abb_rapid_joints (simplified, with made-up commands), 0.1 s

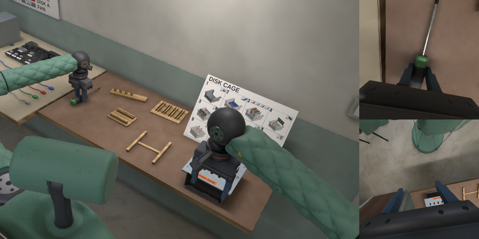R joints 133 60 -81 137 -40 103 -97, 361 -212 343, 0 0 -100, -4 100 0, 80. L joints 91 76 -89 92 91 -95 -162, 721 664 14, -5 0 -100, 4 -100 0, 32. Torso joints 502. Base. Camera -243 -410 1034, 70 37 -61, 55 -82 13
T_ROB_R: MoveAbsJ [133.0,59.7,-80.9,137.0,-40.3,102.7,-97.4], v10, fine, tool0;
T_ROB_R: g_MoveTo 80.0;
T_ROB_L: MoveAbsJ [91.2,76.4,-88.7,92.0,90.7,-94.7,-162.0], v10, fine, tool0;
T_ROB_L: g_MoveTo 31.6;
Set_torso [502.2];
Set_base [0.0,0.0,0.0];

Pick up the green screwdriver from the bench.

T_ROB_L: MoveAbsJ [91.2,76.5,-88.7,92.1,90.7,-94.6,-162.0], v10, fine, tool0;
T_ROB_L: g_MoveTo 0.3;
